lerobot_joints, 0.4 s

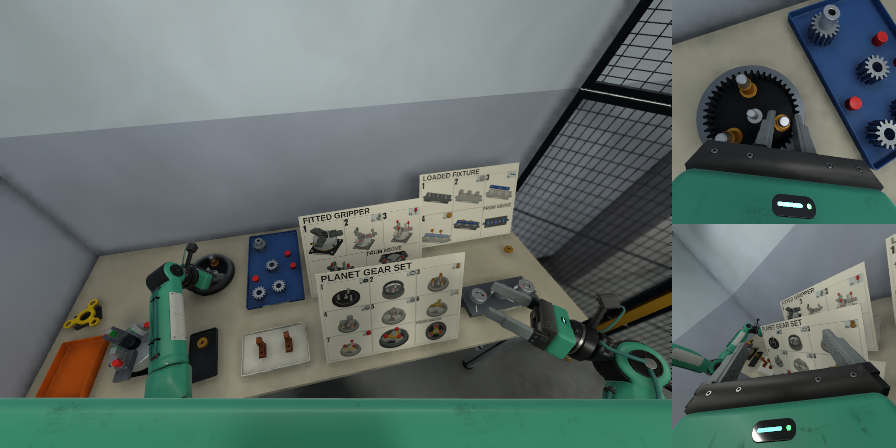R joints -30 18 36 124 -69 72 -47, 364 -341 330, 61 79 -10, 69 -58 -43, 110. L joints 8 9 24 81 32 -69 127, 592 431 42, 53 -22 -82, -40 -92 -1, 25. Torso joints 904. Base. Camera 131 0 833, 67 0 -75, 0 -100 0
{"right_j1.pos": -30.3, "right_j2.pos": 18.2, "right_j3.pos": 36.4, "right_j4.pos": 124.3, "right_j5.pos": -68.6, "right_j6.pos": 72.3, "right_j7.pos": -46.8, "right_grip.pos": 100, "left_j1.pos": 8.3, "left_j2.pos": 8.8, "left_j3.pos": 24.1, "left_j4.pos": 81.4, "left_j5.pos": 31.7, "left_j6.pos": -69.4, "left_j7.pos": 126.8, "left_grip.pos": 23, "t1.pos": 903.7, "forward.pos": 0.0, "left.pos": 0.0, "turn_left.pos": 0.0}

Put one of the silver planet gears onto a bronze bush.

{"right_j1.pos": -30.3, "right_j2.pos": 18.2, "right_j3.pos": 36.5, "right_j4.pos": 124.2, "right_j5.pos": -68.5, "right_j6.pos": 72.3, "right_j7.pos": -46.9, "right_grip.pos": 100, "left_j1.pos": 6.4, "left_j2.pos": 6.6, "left_j3.pos": 23.2, "left_j4.pos": 92.5, "left_j5.pos": 28.9, "left_j6.pos": -76.3, "left_j7.pos": 132.0, "left_grip.pos": 37, "t1.pos": 903.7, "forward.pos": 0.1, "left.pos": 0.0, "turn_left.pos": 0.0}
